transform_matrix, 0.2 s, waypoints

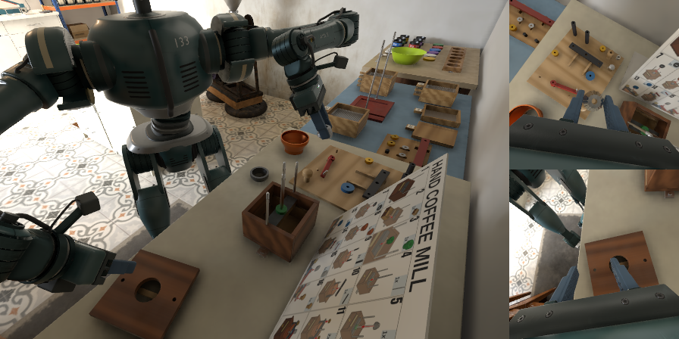R 451 -191 93, -36 34 -87, 69 73 0, 59. L 369 329 197, 33 36 -87, 72 -69 -1, 36. Base. Camera 804 -62 512, -72 32 -62, 42 91 -2
right matrix: -0.627 0.688 -0.364 0.451 0.597 0.726 0.342 -0.191 0.500 -0.003 -0.866 0.093; gripper: 0.059
left matrix: 0.607 0.721 0.335 0.369 0.623 -0.693 0.363 0.329 0.494 -0.012 -0.869 0.197; gripper: 0.036
base: 0.000 0.000 0.000

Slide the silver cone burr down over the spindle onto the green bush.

right matrix: -0.627 0.688 -0.365 0.451 0.597 0.725 0.343 -0.191 0.501 -0.003 -0.866 0.093
left matrix: 0.667 0.645 0.374 0.387 0.560 -0.765 0.320 0.278 0.492 -0.004 -0.870 0.217; gripper: 0.001
